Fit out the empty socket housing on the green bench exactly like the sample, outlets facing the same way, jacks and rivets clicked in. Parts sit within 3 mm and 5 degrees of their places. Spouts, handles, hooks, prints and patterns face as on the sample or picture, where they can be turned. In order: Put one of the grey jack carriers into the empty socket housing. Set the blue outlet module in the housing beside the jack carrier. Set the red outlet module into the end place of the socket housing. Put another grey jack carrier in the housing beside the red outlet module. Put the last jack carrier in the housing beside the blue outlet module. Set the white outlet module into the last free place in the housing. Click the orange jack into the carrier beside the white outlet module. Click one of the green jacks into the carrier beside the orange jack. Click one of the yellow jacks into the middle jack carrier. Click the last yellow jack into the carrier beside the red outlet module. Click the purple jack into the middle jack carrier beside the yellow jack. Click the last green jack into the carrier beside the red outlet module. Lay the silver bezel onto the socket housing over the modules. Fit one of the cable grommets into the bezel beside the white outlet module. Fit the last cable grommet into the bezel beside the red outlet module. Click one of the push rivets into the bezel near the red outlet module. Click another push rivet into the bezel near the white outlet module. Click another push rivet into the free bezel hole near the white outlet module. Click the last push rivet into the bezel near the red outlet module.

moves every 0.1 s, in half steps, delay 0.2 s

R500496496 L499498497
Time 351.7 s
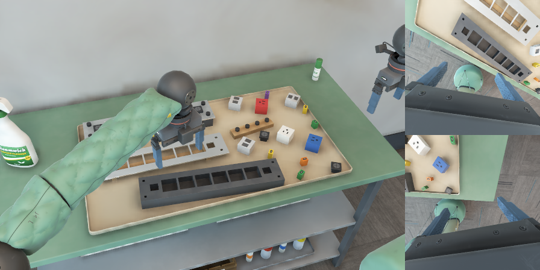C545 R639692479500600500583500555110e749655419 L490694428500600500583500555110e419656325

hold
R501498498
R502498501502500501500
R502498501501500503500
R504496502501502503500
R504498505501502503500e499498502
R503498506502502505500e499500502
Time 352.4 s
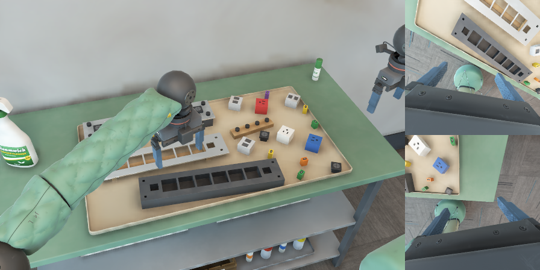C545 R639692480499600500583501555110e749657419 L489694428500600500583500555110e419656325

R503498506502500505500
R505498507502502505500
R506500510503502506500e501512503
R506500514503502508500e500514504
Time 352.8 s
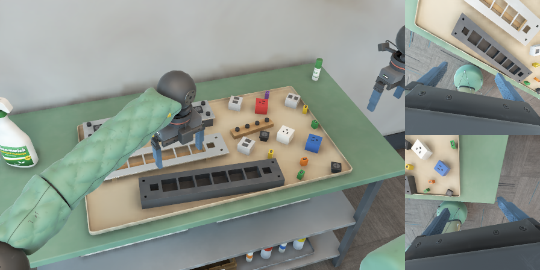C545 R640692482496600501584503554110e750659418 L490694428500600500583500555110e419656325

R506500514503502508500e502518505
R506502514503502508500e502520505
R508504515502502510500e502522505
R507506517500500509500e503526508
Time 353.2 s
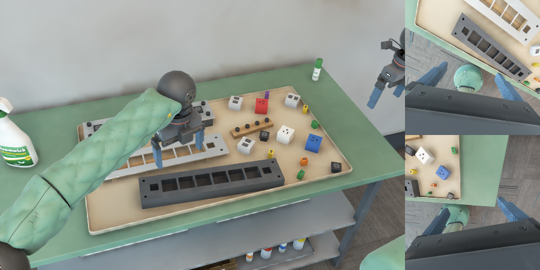C545 R641693485491600502584507553110e751663418 L490694428500600500583500555110e419656325

R507508517500500509500
R506510519500502509500
R508512520500502509500e498534512
R508516520500500509500e496540516
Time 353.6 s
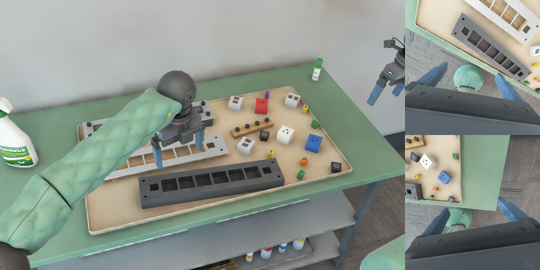C545 R642695490484599503584512553110e753669419 L490694428500600500583500555110e418656325

R505518521498498508500e496550521
R502520521498498508500e492550525
R500524522498498508500e491556527
R499524524498498508500e490560528
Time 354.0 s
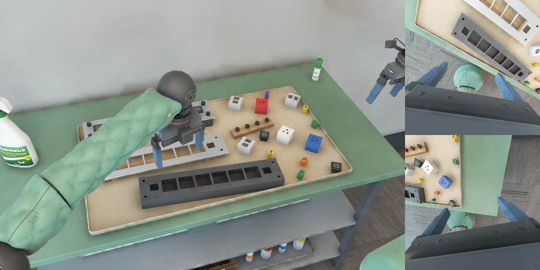C545 R644698495477597502583518552110e754675419 L490694428500600500583500555110e418656325

R497524523498498508500e486560531
R493526523499498506500e482560536
R487526525499496506500e479560536
R483526525496494507500
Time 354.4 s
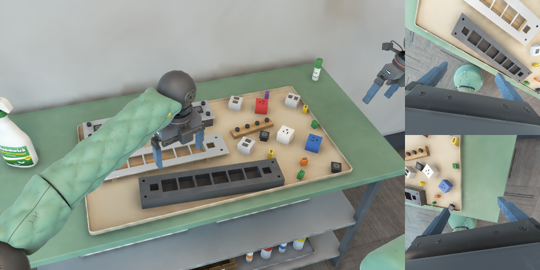C545 R643704500471596499581525553110e753683422 L490694428500600500583500555110e418656324

R481528524496494507500
R478526525499494506500e474550538
R474526525499494506500e471544539 Le503500508
R469524525500494504500e467542542
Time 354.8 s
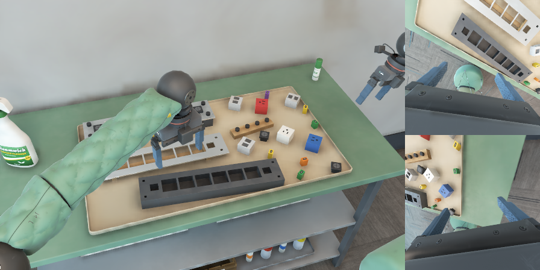C545 R640711506467594496578530555110e750692428 L489694428500600500583500555110e419656324

R461522527500492504500e461542550 L500498496
R455522531500490504500e456540551
R457520527500492504500e458530546
R459518524500492504500e460520542
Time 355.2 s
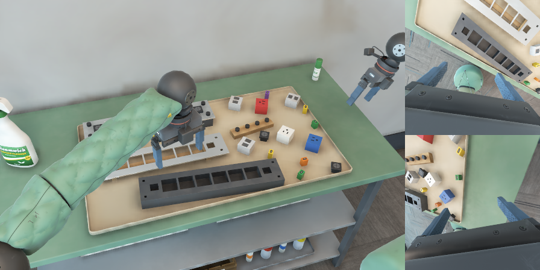C545 R634716512464593494574533559110e744698434 L490694428500600500583500555110e419655324

R455514522501490503500e457516543
R452512523502490501500e455516544
R451510522502490501500e452512545
R451508522504490500500e454508541
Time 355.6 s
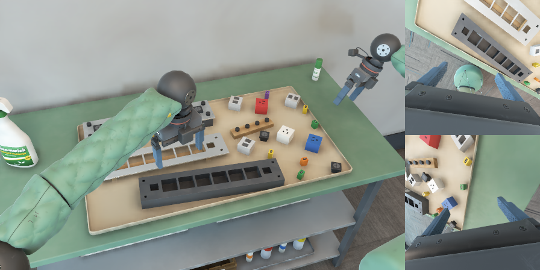C545 R625721518462592490569535564110e737702442 L490694428500600500583500555110e419655324

R449506521504490500500e451502542
R449502521504490497500e452496541
R451500520504490497500e449494541
R451498520505490498500e450488540
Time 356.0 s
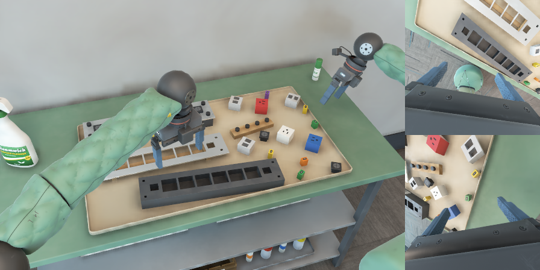C545 R614724523462592489564534569110e729703450 L490694428500600500583500555110e419655324

R454498519505490496500e449486539
R456494516505490494500e449480537
R459496515505492494500e454478533
R463494515505490494500e451478533
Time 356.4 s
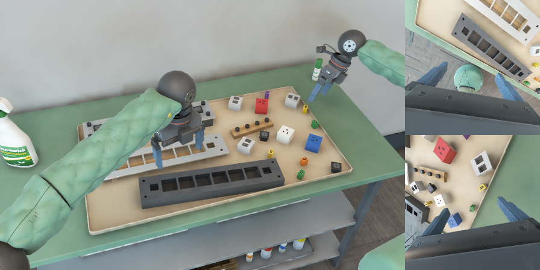C545 R604724528465593489559531575110e720700457 L490694428500600500583500555110e419655324

R468494515504490493500e453476530 Le502504510
R470494514505490491500e452472527 Le502506510
R474494516505492491500e456472524
R478490516505492491500e457470523
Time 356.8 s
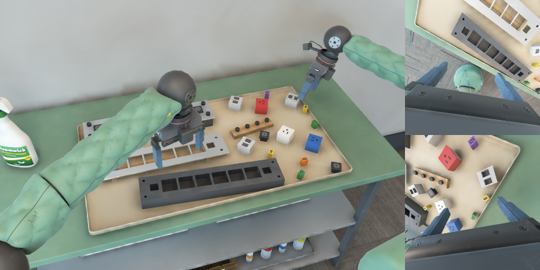C545 R596724532471595489555526580110e712694462 L490694428500600500583500555110e419655324

R482488513505492491500e458466521
R485488515506492489500e459468519
R488486514506494489500e460466517
R491486513505494491500e463466515
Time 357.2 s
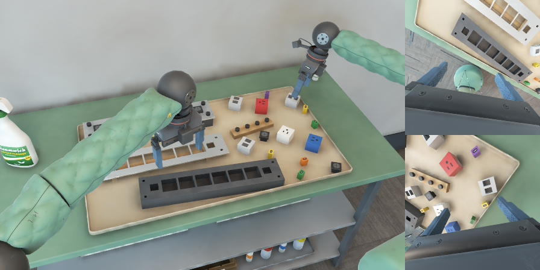C545 R591723535478597491551520584110e705687466 L490694428500600500583500555110e419655324

R494484512505494491500e464466513
R495484513505496491500e464468513
R495482513505496491500e465468511
R500482513505496491500e465470511
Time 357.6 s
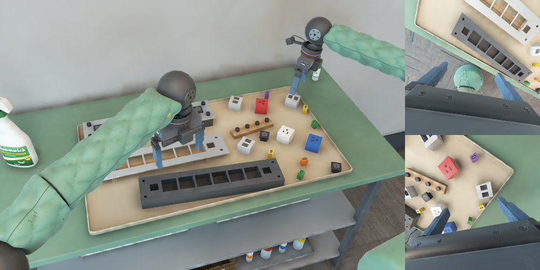C545 R589721539485599493548514587110e700679468 L490694428500600500583500555110e419655324

R501480512505496491500e469472509
R501482512504498493500e469474509
R502482510504498493500e471476508
R503482508504498493500e471480508
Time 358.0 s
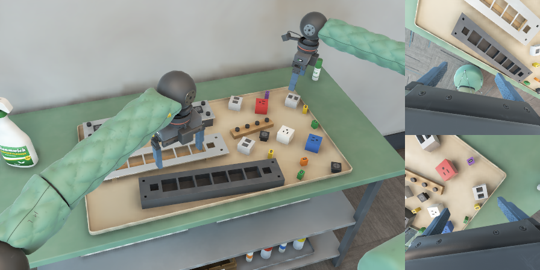C545 R589718542491600495546508588110e695672469 L490694428500600500583500555110e419655324

R503482508504498493500e475480505
R503484506503498495500e478482504
R503484506503498495500e477484506
R504486505e479488505
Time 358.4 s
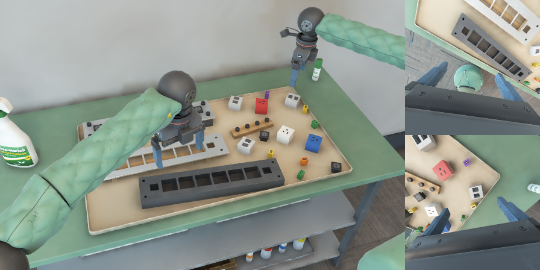C545 R590715545496600498545504589110e693667469 L490694428500600500583500555110e419655324

R503488504504500497500e478492507
R502490501e481494506
R500490500501500498500
hold
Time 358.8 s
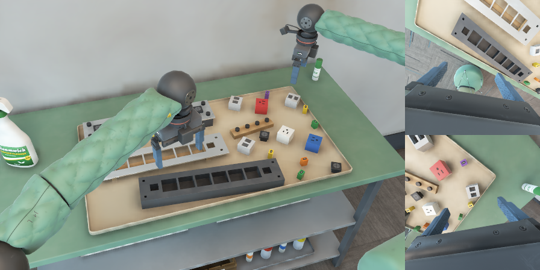C545 R591713546499600499545501589110e691664468 L490694428500600500583500555110e419655324

hold
hold
hold
hold
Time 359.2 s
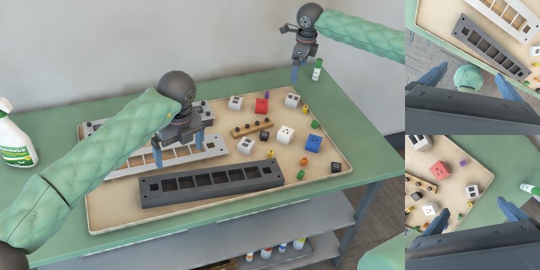C545 R591713547500600500545500589110e691663468 L490694428500600500583500555110e419655324

R500492496
hold
hold
R500496496
hold
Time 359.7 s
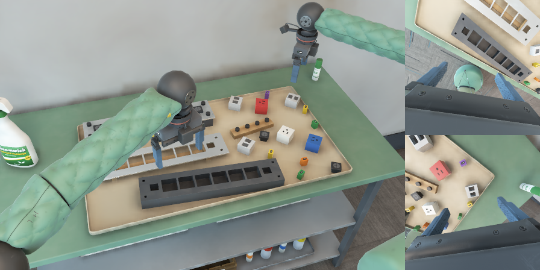C545 R591712547500600500545500589110e691663468 L490694428500600500583500555110e419655324

R499496497500500500460
R499506497500500500460 L495494488
R499524497501498498460 L485490472
R500548496503498499460 L470482449
R498572495502500501472e489528512 L457476426
R500582496e486528513 L450470409
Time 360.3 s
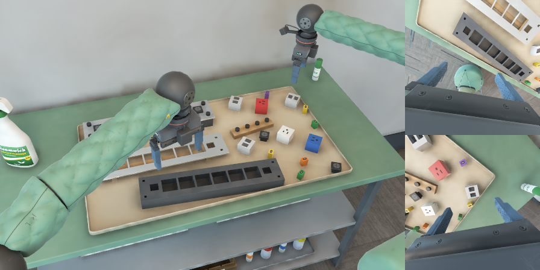C545 R591715547500600500544500590087e691664469 L488694425500600500583500555110e418655322

R499572497500500500500 L446468404
R499558497 L442466398
R499538497 L444468399e482516400
R501522498 L444468399e488514401
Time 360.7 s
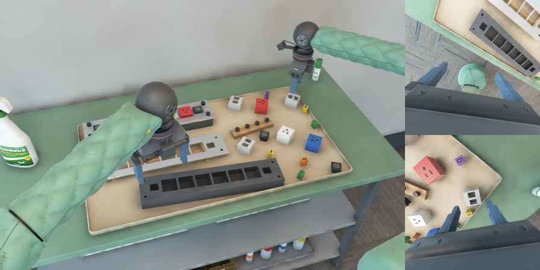C545 R591731546500600500544500590059e692669469 L478688408500600500583500555110e412657303

R501508498 L443468401e490520402
R499500497 L445468402e494522407
L444468404e498524409
L449472411e500524417
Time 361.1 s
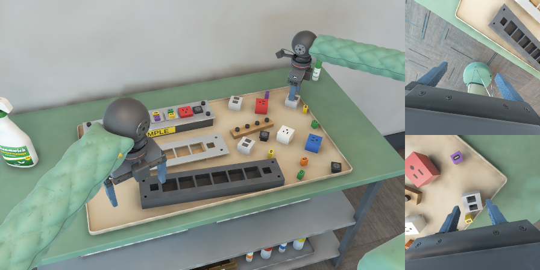C545 R591737546500600500544500590059e692672470 L467682388500600500583500555110e409660280

L457476426
L471482447
L481486463
L490492479
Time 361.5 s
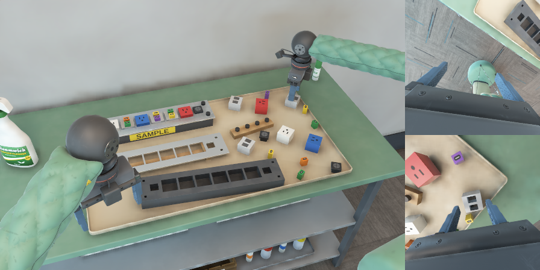C545 R590737546500600500544500590059e692671470 L456677370500600500583500555110e409665261

L497494492
hold
hold
hold
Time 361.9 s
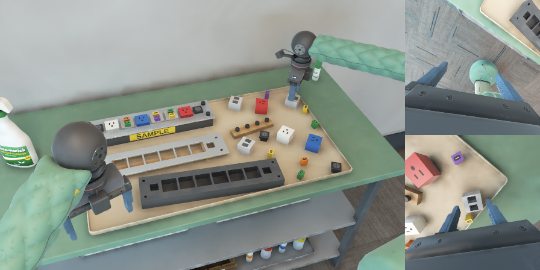C545 R590737546500600500544500590059e692672470 L453675365500600500583500555110e410667256

R501496498
hold
R503498499 L500496496
hold
L502496496
hold
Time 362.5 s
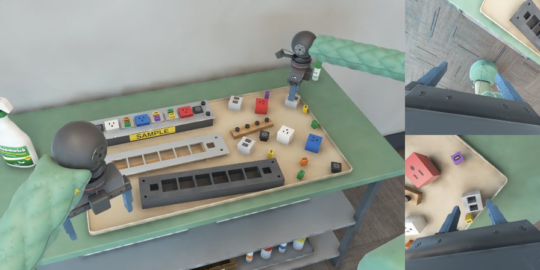C545 R591737546500600500544500590059e692672470 L453675365500600500583500555110e410666256

R501496498
R501498498
R501506498
R501516498
R501520498
R501516498
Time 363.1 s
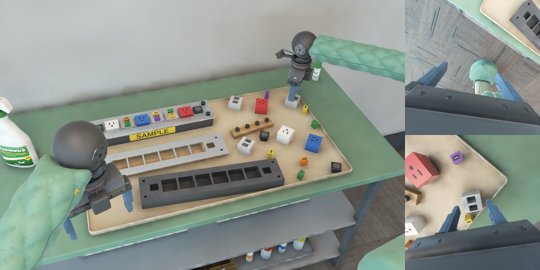C545 R591738546500600500544500590059e692672470 L453675365500600500583500555110e410666256

R501508498
R501502498
hold
R501496498500500500472
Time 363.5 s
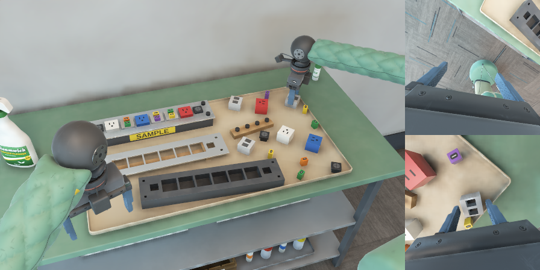C545 R591742546500600500544500590059e692673470 L453675365500600500583500555110e410666256

hold
hold
hold
hold
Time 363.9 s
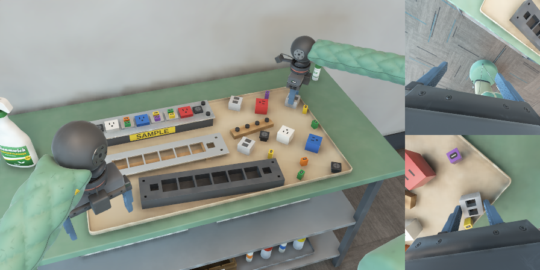C545 R591742546500600500544500590045e692674470 L453675365500600500583500555110e410666256

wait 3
R501492498
R501478498
R499456497e485484503
R495430488500502500500e487472500
R484414474500506500500e488470498
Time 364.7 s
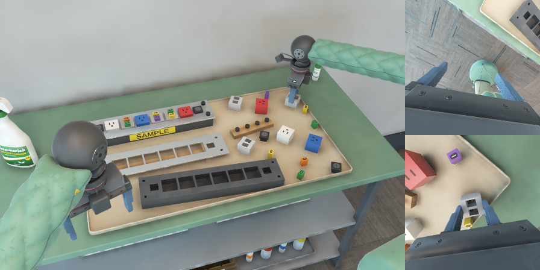C545 R591741547500600500544500590044e692673470 L453675365500600500583500555110e410666256

R468422448500510500500e490474497
R455444425500514500500e487478500
R446472409500518500500e482486504
R442488403500520500500e479486505
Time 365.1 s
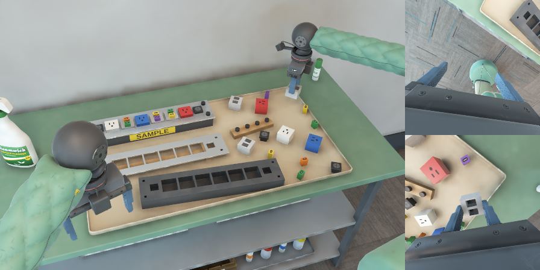C545 R587726541500600500548500588044e692667469 L453675365500600500583500555110e410667256

R442498403500524500500e476490508
R443498405498528499500e471486508
R442498403497532501500e469486509
R444496404499532502500e467482508
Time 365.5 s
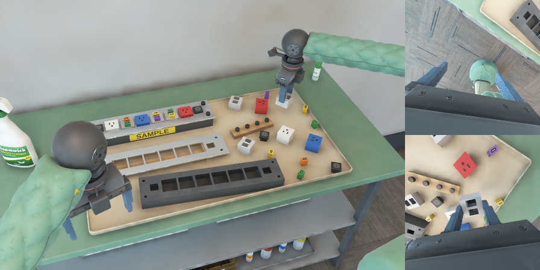C545 R576723522500600501560499580044e691664469 L453675365500600500583500555110e410666256

R442498403499532502500
R442498403500532500500
R443498405500532500500e452482511
R442498403499532502500e445476510
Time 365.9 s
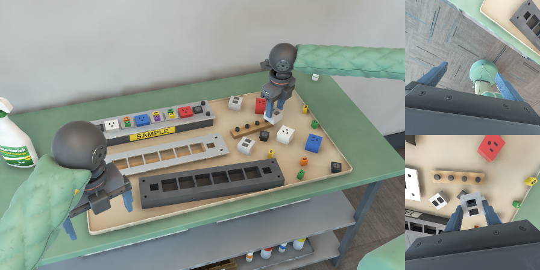C545 R563723501500600501577499563044e686660469 L453675365500600500583500555110e410666256

R444496404499532502500e441478510
R446496404500530500500e435476509
R444498404500528500500e430476509
R442498403499524502500e427476507
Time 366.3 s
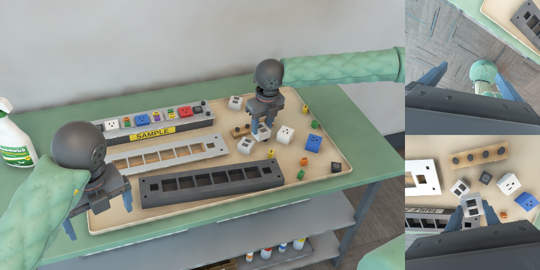C545 R551723481500600501590499544044e676654471 L453675365500600500583500555110e410666256

R445500406499520502500e427480507
R447506410499516502500e425484506
R460518430497512501500e434494506
R470530449497510501500
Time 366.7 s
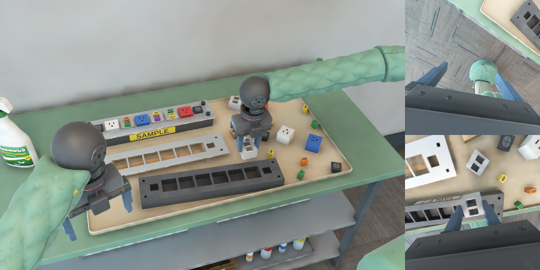C545 R538723461500600501596499527044e663648472 L453675364500600500583500555110e410666256

R487530473
R498524490
R503514499
hold
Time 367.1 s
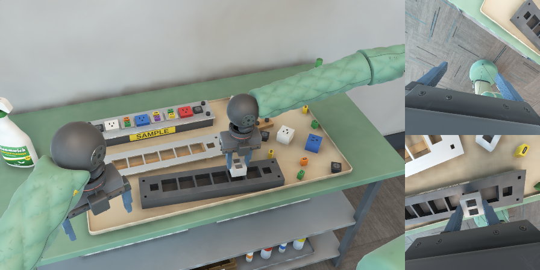C545 R531729450500600500598500520044e653647473 L453675364500600500583500555110e410666256

R503500499
hold
hold
hold
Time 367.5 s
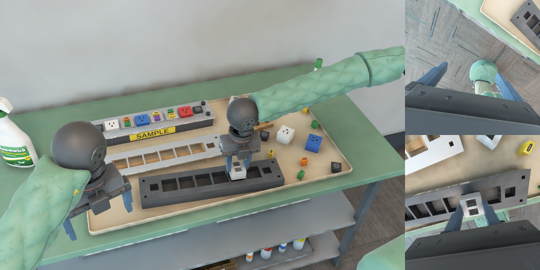C545 R531731450500600500598500520044e653649473 L453675364500600500583500555110e410666256

hold
hold
hold
R503498499
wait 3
R503498499
R503500499
R502504501
R502506501
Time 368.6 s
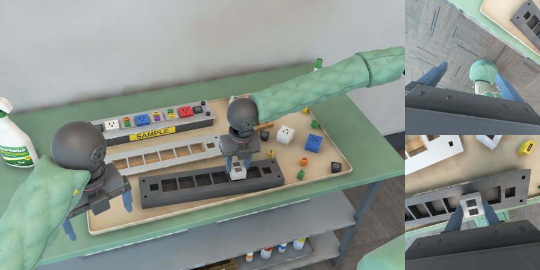C545 R531731450500600500598500520044e653649473 L453675364500600500583500555110e410666256

R503508499
R503508499
R503510499
R503510499
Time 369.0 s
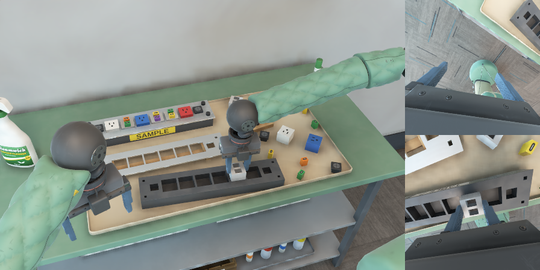C545 R531733450500600500598500520044e652650474 L453675364500600500583500555110e410666256

R503508499
R503508499
R503508499
R503508499
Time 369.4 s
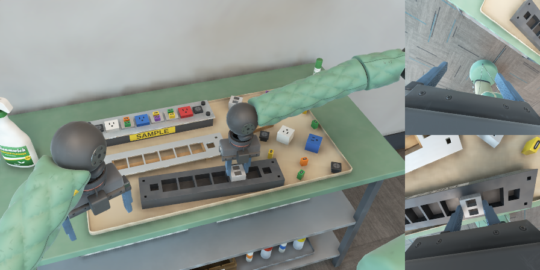C545 R531736450500600500598500520044e652651474 L453675364500600500583500555110e410666256

R503508499
Re488502501
R503500499
hold
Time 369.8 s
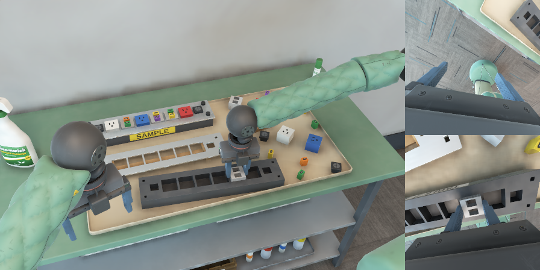C545 R531738450500600500598500520044e652652475 L453675364500600500583500555110e410666256

hold
R503500499500500500510
R503500499500500500508
hold
hold
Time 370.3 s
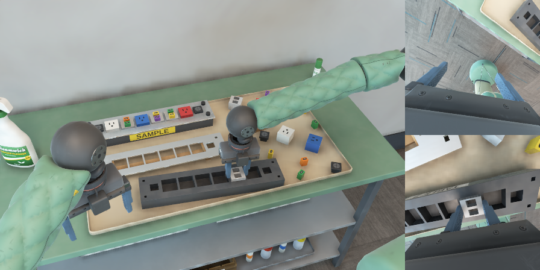C545 R531738450500600500598500520044e651651474 L453675364500600500583500555110e410666256

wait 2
R503496499
R502494501
R502490501
R503478499
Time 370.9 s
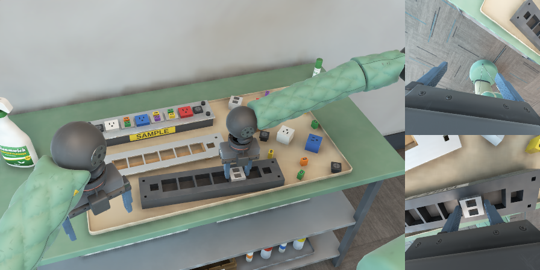C545 R531738450500600500598500520052e651652474 L453675364500600500583500555110e410666256

R510464503
R530452516502504501500
R552452529502508501500e556492491
R576468541500512500500e577502490
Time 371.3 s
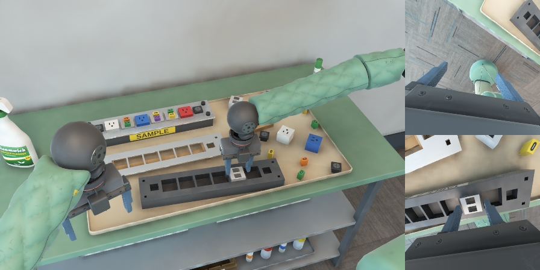C545 R533733450500600500598500520052e653650474 L453675364500600500583500555110e410666256

R590486549500516500507e589516489
R596496554500522500500e592524487
R596498554500528500500e592526482
R591496551500528500500e586526481
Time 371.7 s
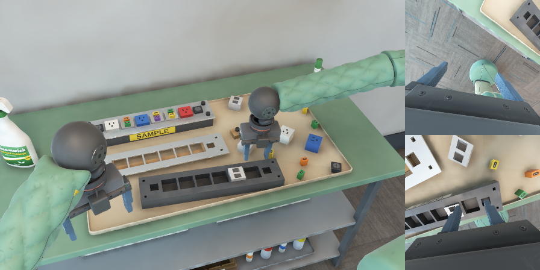C545 R549728459500600500600500510052e670650471 L453675364500600500583500555110e410666256

R594498553500530500500e585532479
R594496553500530500500e583530475
R595498551500530500500e580530472 L503498499
R594498553501528498500
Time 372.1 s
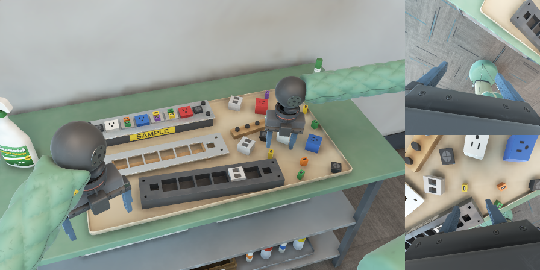C545 R568728471499600500599501488059e691656466 L453675364500600500583500555110e410666256

R592498552501526498500
R587504549500524500500
R584510546500520500500e558532471
R565522536501514498500
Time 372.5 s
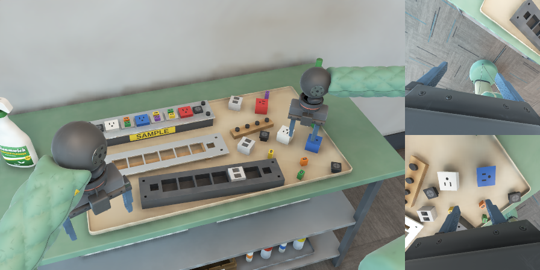C545 R587728482500600500595500469059e709663459 L453675365500600500583500555110e410667256

R544528525501510498500
R521528511
R506520501
R501510498
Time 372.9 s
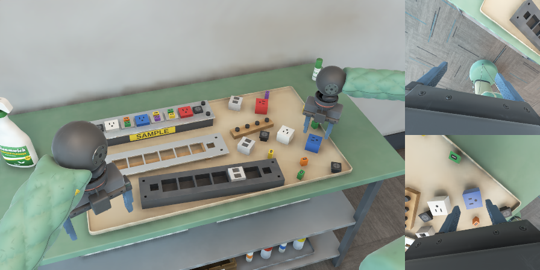C545 R599733489500600500591500459059e720670454 L453675365500600500583500555110e410667256

R501504498
hold
hold
hold
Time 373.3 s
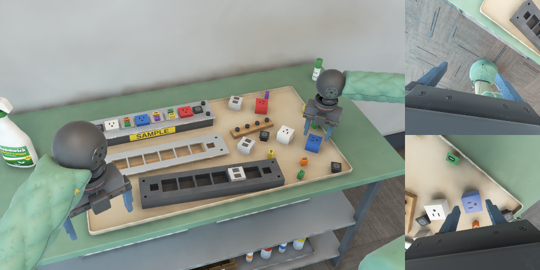C545 R600736489500600500591500459059e721671454 L453675365500600500583500555110e410667256

hold
R499496497
R497496496
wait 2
R501498498
R499508497
